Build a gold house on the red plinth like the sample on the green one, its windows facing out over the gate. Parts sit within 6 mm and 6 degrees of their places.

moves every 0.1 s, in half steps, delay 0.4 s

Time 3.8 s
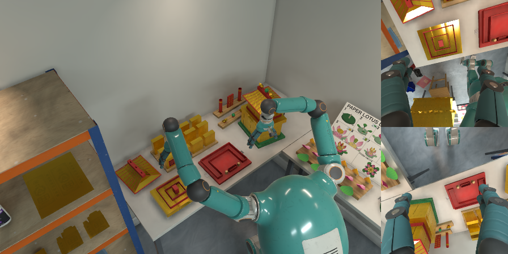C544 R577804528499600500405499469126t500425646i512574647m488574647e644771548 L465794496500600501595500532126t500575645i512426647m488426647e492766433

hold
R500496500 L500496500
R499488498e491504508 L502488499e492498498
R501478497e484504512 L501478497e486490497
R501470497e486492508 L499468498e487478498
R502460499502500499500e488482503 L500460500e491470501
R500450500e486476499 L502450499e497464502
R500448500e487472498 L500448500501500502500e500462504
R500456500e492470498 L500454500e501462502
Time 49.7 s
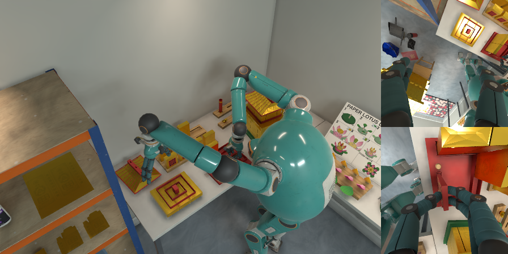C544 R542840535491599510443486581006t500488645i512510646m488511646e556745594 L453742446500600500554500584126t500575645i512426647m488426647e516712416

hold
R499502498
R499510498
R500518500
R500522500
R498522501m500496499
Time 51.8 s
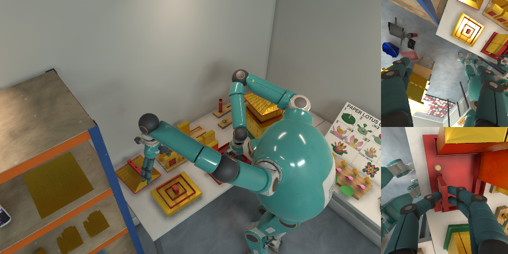C544 R542846534490599512443484581010t500486645i512512646m488513646e553750592 L453742446500600500554500584126t500575645i512426647m488426647e516712416

Rm500501500
R500488500
R499468498
R501452502e514458501
R501444509502498499500
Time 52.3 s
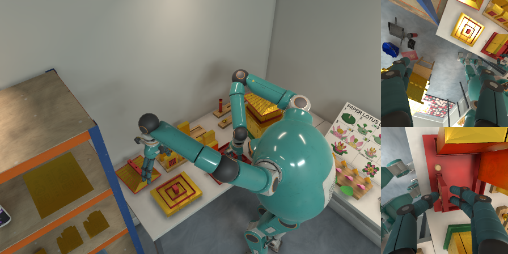C544 R542846534490599512443484581020t500481645i512518646m488518646e553750592 L453742446500600500554500584126t500575645i512426647m488426647e516712416

R500454523501492497500
R497476546500482496500
R496494568500474496500t500491500i500509500m500509500
R496502584500470496500
R496502591500468493500
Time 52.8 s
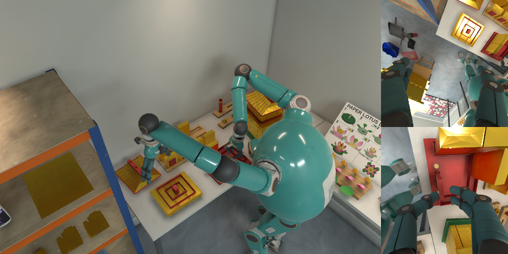C544 R542836536489599513442484580020t500481645i512518646m488518646e557742593 L453742446500600500554500584126t500575645i512426647m488426647e515712416

R496502591500466493500m500503500e575494555
R497502593499466494500
R495502594500466496500
R494502592500466496500
R494500592500464496500
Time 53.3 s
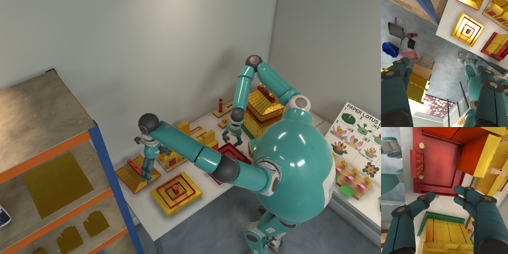C544 R540834557491599510422487562037t500472645i512526647m488526646e573740609 L453742447500600500554500584126t500575645i512426647m488426647e515712416

R497502593500464496500
R497502593500464496500
R494502592500464496500e543504514
R493500593500464496500e534506510
R493500590501466497500e531508509
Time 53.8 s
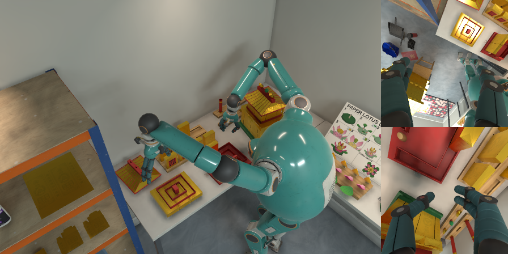C544 R539835583492599507406491533038t500472645i512527647m488527646e593742620 L453742446500600500554500584126t500575645i512426647m488426647e516712416

R494500592501466497500
R496502591500464496500
R494502592499464498500
R494502592499464498500
R494500592501464497500
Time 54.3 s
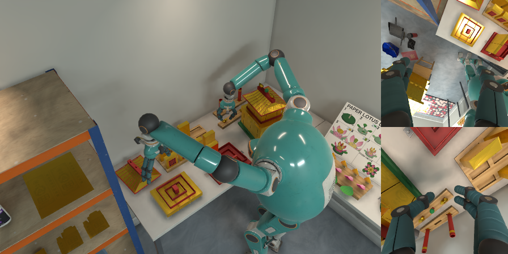C544 R537835609494600504400494501038t500472645i512527647m488527646e605744625 L453742446499600500554500584126t500575645i512426647m488426647e516712416

R494500592501464497500e489514502
R494500592499464498500e482516501
R493500590499466498500e479522501
R494502587499468498500e471524499
R496500575500472500500
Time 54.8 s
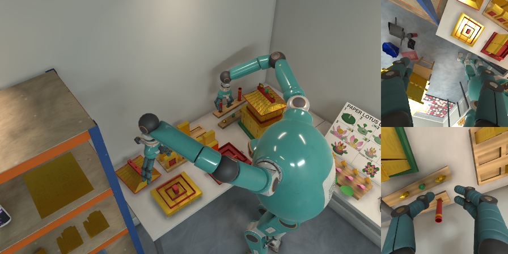C544 R536836635496600502405497468038t500472645i512527647m488527646e608749626 L453742446500600500554500584126t500575645i512426647m488426647e516712416

R497500553502478499500
R498500532502486499500
R499500514
hold
hold
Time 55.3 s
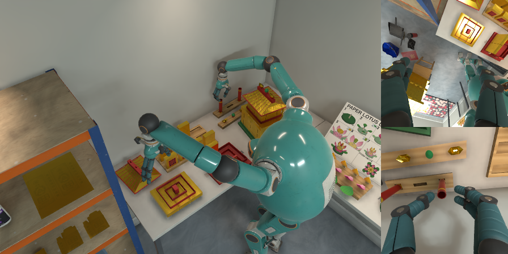C544 R535837657498600499418497442038t500472645i512527647m488527646e601755626 L453742447500600500554500584126t500575645i512426647m488426647e516712416

R498512501
R498526501t500503500i500497500m500497500
R498536501t500502500i500499500m500499500
R499538503t500503500i500497500m500498500
R498534501498500501500t500500501i500500501m500501500
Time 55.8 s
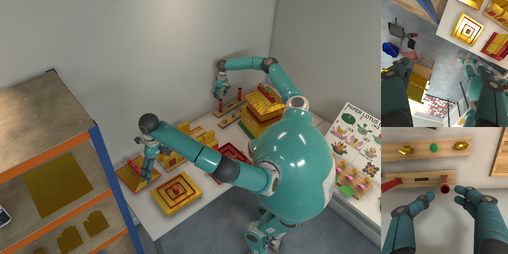C544 R535837660498600499421498439038t500472645i512527647m488527646e599757626 L453742446500600500554500584126t500575645i512426647m488426647e516712416

R498528501t500503500i500496500m500496500
R500516500t500511500i500488500m500488500
R500506500
Rt500504499i500497499m500498499
Rt500506498i500495498m500497499
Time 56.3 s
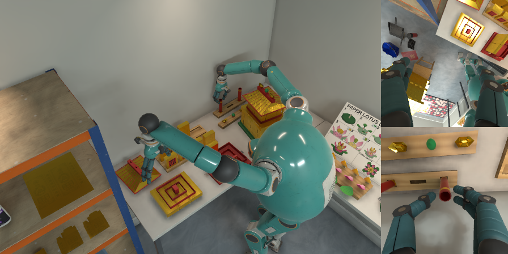C544 R534846660498600498421497439034t500474646i512525647m488525646e597762626 L453742446500600500554500584126t500575645i512426647m488426647e516712416

Rt500509496i500493497m500495498
R500498500t500508497i500493498
R502480499i500493498
R501458497
R500446493500498500500e512464497
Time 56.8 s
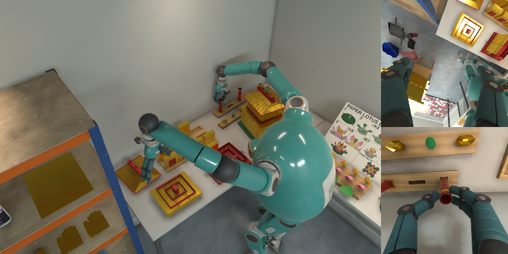C544 R534848660498600498421497439017t500483645i512517646m488517646e597763626 L453742446500600500554500584126t500575645i512426647m488426647e516712416

R500442481500496500500m500495498
R498454454500490500500
R497472429500484500500
R498478410499480498500
R498476399497478499500
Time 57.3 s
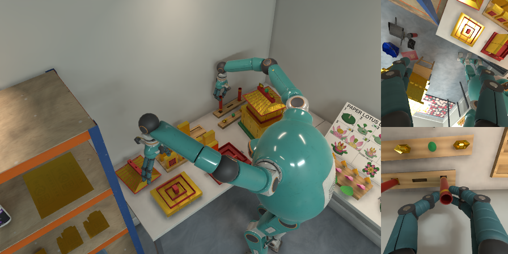C544 R534838659498600499421497438015t500484645i512516646m488516646e598759626 L453742446500600500554500584126t500575645i512426647m488426647e516712416

R496476395497478499500e516470495
R498476394499476498500e508470493
R498476394499476498500e503476493
R495474394498476501500e493480492
R496478395497476499500e486482492
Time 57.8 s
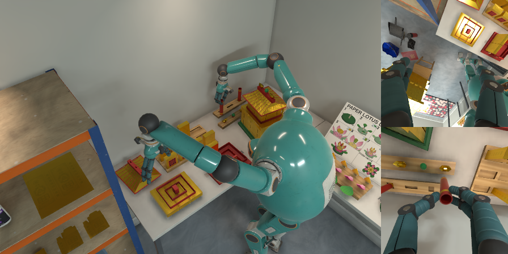C544 R534830637498600498433497426015t500484645i512516646m488516646e606750626 L453742446500600500554500584126t500575645i512426647m488426647e516712416

R495476394499476498500e478482490
R496476395499478498500e472484489
R496474395498478501500e470478485
R498478394498476501500e464478482
R497476397499476498500e457478479
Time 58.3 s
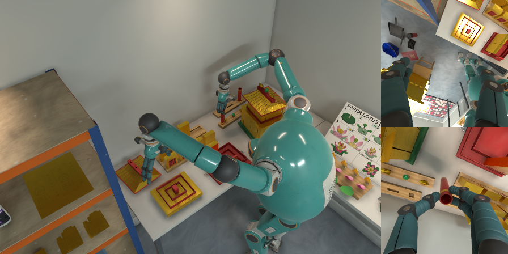C544 R533823607498600498452497412015t500484645i512516646m488516646e605743624 L453742447500600500554500584126t500575645i512426647m488426647e516712416

R496472395499478498500e452478475
R496476395499478498500e445482470
R496476395498476501500e444480464
R496478395498476501500e443478459
R496474395498476501500e442478453
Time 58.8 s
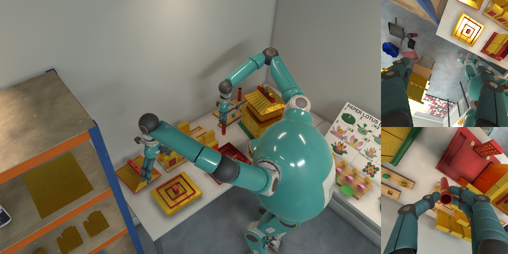C544 R532816578499600497473497404015t500484645i512516646m488516646e595737619 L453742446500600500554500584126t500575645i512426647m488426647e516712416

R497480397500476500500e438482446
R495496403500478500500e439486445
R496518411498482501500
R496550435498486501500
R497576460500490500500
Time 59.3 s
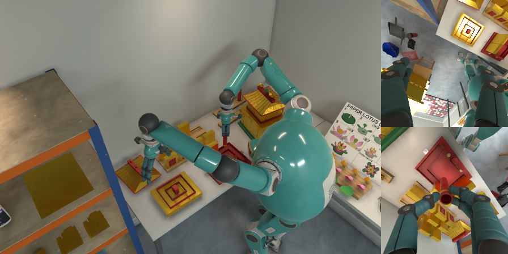C544 R531809549499600497495497400015t500484645i512516646m488516646e579731609 L453742446500600500554500584126t500575645i512426647m488426647e516712416

R498590480e459544482
R499592494498498501500e470546492
R498574501e479538496
R501550502
R501524502
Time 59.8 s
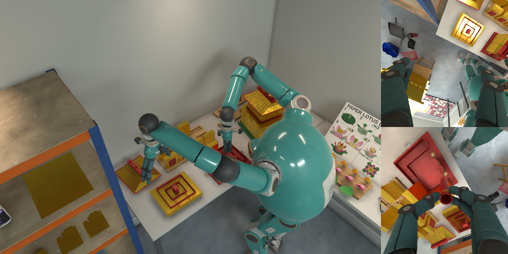C544 R531821530500600496509497401015t500484645i512516646m488516646e563734596 L453742446500600500554500584126t500575645i512426647m488426647e516712416

hold
hold
R507506496
R512514493
R510520497
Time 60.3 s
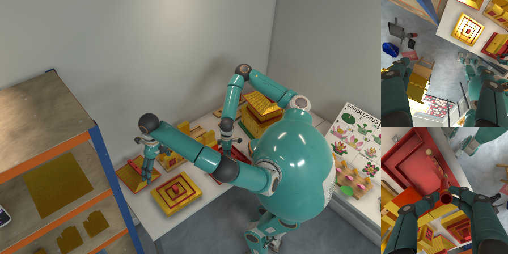C544 R531836530500600495510495401015t500484645i512516646m488516646e557743594 L453742446500600500554500584126t500575645i512426647m488426647e515712416

R503522498
R502524499
R500526500500498500500
R498522501
R500516500
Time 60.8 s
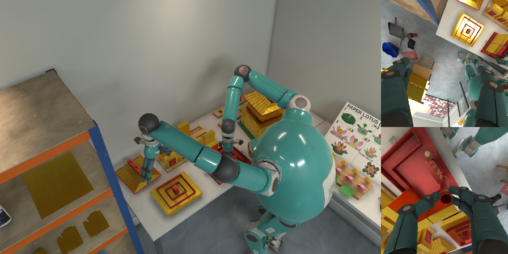C544 R532839529499600495510496401015t500484645i512516646m488516646e556745594 L453742446500600500554500584126t500575645i512426647m488426647e515712416

R500508500
hold
hold
Rt500503499i500497499m500497499
Rt500500501i500500501m500500501
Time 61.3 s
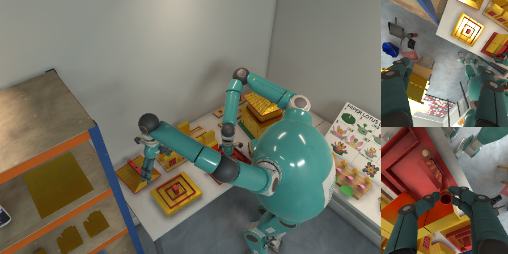C544 R533844529500600495511495401015t500484645i512516646m488516646e555749593 L453742446500600500554500584126t500575645i512426647m488426647e515712416

Rt500499500i500502500m500502500
Rt500497500i500503500m500503500
Rt500496499i500504499m500504499
Rt500493500i500507500m500507500
Rt500494500
R500500500t500495501
hold
Rm500502501
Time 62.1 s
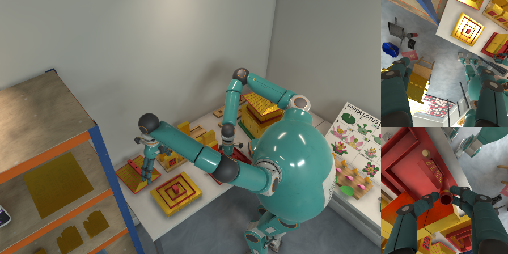C544 R533845529500600495511495401021t500480645i512519646m488519646e555749593 L453742446500600500554500584126t500575645i512426647m488426647e515712416

R500490500i500501500
R500470500
R499452503500502500500
R500444507e521464511
R499454526499504498500e529468522
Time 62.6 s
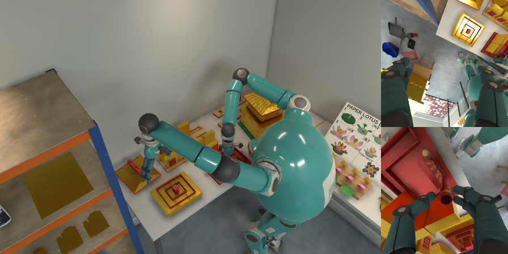C544 R533844529500600495511495401034t500474646i512525647m488525646e555749593 L453742446500600500554500584126t500575645i512426647m488426647e515712416

R500476554499510498500e540482539
R498496578500514500500t500498500i500502500m500501500e550496552
R497504597500516500500e558504558
R497502604500518500500
R498506606501520497500
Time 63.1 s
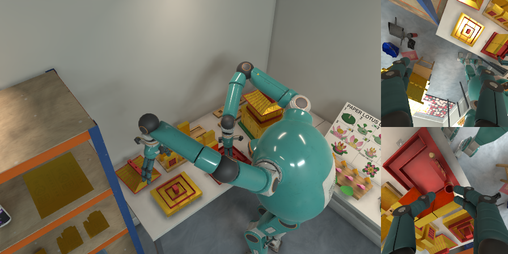C544 R532832533500600495508495400034t500474646i512525647m488526647e560742596 L453742446500600500554500584126t500575645i512426647m488426647e515712416

R496502607502518499500
R497504609500518500500
R496504607500518500500e559504532
R496504607502518499500e549502524
R498502606502518499500e548506522
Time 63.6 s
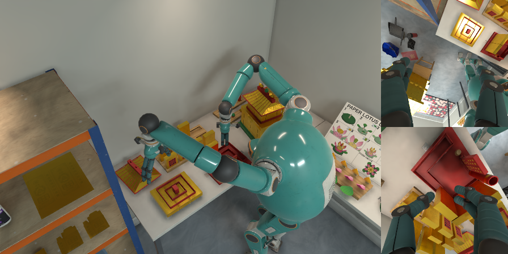C544 R531833561500600495491495401038t500472646i512527647m488527647e576742612 L453742446500600500554500584126t500575645i512426647m488426647e516712416

R501504607500520500500e546514522
R503502607501520502500e542508517
R509506609502518499500
R512504607502518499500
R518504604502520499500
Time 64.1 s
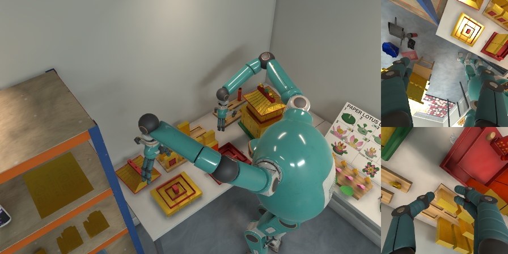C544 R530834591500600496474496404038t500472646i512527647m488527647e592745621 L453742446500600500554500584126t500575645i512426647m488426647e515712416

R522504603501520502500e531508509
R526504603501520502500e527506507
R531502603503520501500e526512508
R536502600502518499500e525512506
R541506599502518499500e517512506
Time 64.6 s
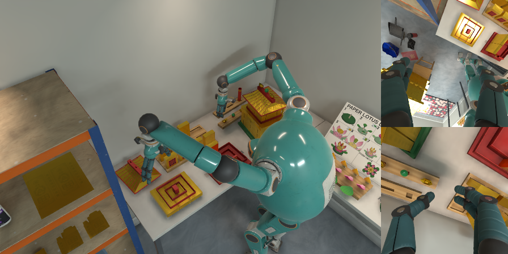C544 R534836621499600496456496410038t500472646i512527647m488527647e603748625 L453742446500600500554500584126t500575645i512426647m488426647e516712416

R543502600501518502500e519510505
R550506596500518500500
R555502593502520499500
R558502589502518499500
R558502586503518501500
